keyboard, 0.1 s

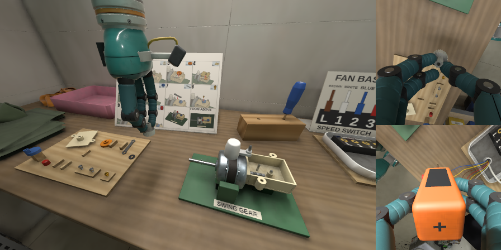R 352 -41 105, 0 100 -1, 80 0 60, 36, tips 0 -26 145, 12 27 146, -12 26 147. L -87 127 214, -1 100 1, -3 0 -100, 2, tips 0 11 145, 12 -11 147, -12 -6 146. Base. Head 5 32. Camera 286, 0 53 85, 100 0 0

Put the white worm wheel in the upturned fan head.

R> x15 L> d24 r5 s3 e3 x2
